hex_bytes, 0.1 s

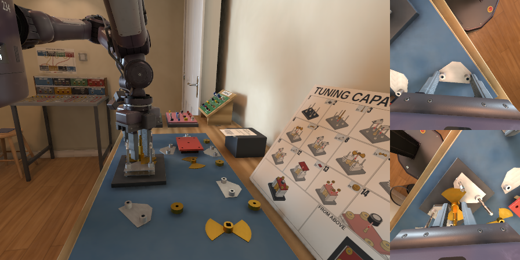R -139 232 541, 0 100 0, 57 0 82, 30. L -217 272 749, 0 100 0, -84 0 54, 69. Base. Camera 1148, 1 29 96, 100 -4 0

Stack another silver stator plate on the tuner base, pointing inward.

7FE802782800800800BB38027F9784800800800688800800800
